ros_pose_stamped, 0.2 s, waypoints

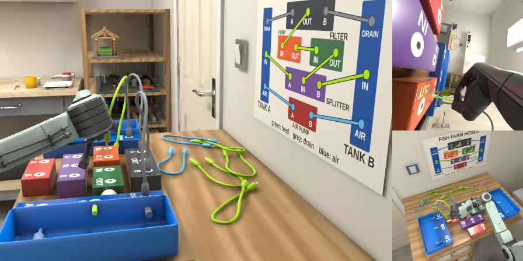R 553 226 121, 57 73 -38, -68 68 28, 0, tips 23 48 129, 25 64 133, 8 54 76, -14 52 67. Base. Camera 532 -835 371, 22 94 -25, 97 -23 0
pose: {position: {x: 0.5530, y: 0.2263, z: 0.1208}, orientation: {x: -0.245, y: 0.795, z: 0.317, w: 0.456}}
gripper: {position: 0.0000}
thumb: {thumb_x: 0.0229, thumb_y: 0.0481, thumb_z: 0.1286}
index: {index_x: 0.0248, index_y: 0.0640, index_z: 0.1328}
middle: {middle_x: 0.0083, middle_y: 0.0540, middle_z: 0.0758}
ring: {ring_x: -0.0143, ring_y: 0.0522, ring_z: 0.0674}
base: {forward: 0.0000, left: 0.0000, turn_left: 0.000}

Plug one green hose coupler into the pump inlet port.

pose: {position: {x: 0.5548, y: 0.2267, z: 0.1201}, orientation: {x: -0.245, y: 0.795, z: 0.316, w: 0.456}}
thumb: {thumb_x: 0.0270, thumb_y: 0.0712, thumb_z: 0.1123}
index: {index_x: 0.0307, index_y: 0.0388, index_z: 0.1123}
middle: {middle_x: 0.0083, middle_y: 0.0545, middle_z: 0.0762}
ring: {ring_x: -0.0143, ring_y: 0.0523, ring_z: 0.0674}
base: {forward: -0.0001, left: 0.0000, turn_left: 0.000}
